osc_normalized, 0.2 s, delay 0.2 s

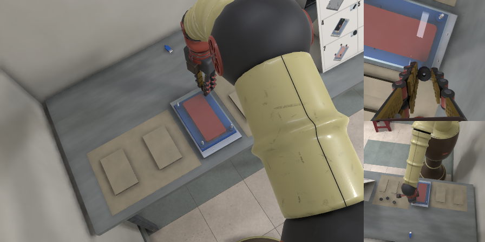R 554 -441 68, 0 1 -100, 99 -15 0, 24. Base. Camera 236 -27 900, 33 -29 -90, -82 -55 -13

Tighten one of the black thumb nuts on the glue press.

[-0.003, 0.005, -0.001, -0.002, -0.002, -0.662, 0.79, 0.000, 0.000, 0.000]
